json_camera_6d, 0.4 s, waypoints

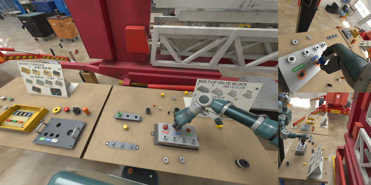R 248 210 577, 1 65 76, -91 31 -26, 21, tips 14 28 124, 24 65 125, 7 64 125, -10 43 56, -22 42 51. Base. Camera 698, 0 -65 -76
{"arm": {"position": [0.248, 0.210, 0.577], "rotation": [0.407, 0.692, -0.596, -0.913, 0.312, -0.261], "gripper": 0.021, "thumb": [0.014, 0.028, 0.124], "index": [0.024, 0.065, 0.125], "middle": [0.007, 0.064, 0.125], "ring": [-0.010, 0.043, 0.056], "little": [-0.022, 0.042, 0.051]}, "base": [0.000, 0.000, 0.000]}

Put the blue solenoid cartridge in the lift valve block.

{"arm": {"position": [0.250, 0.210, 0.585], "rotation": [0.407, 0.690, -0.599, -0.913, 0.287, -0.289], "gripper": 0.006, "thumb": [0.017, 0.046, 0.119], "index": [0.022, 0.054, 0.121], "middle": [0.007, 0.057, 0.122], "ring": [-0.010, 0.043, 0.056], "little": [-0.022, 0.042, 0.051]}, "base": [0.000, 0.001, 0.000]}
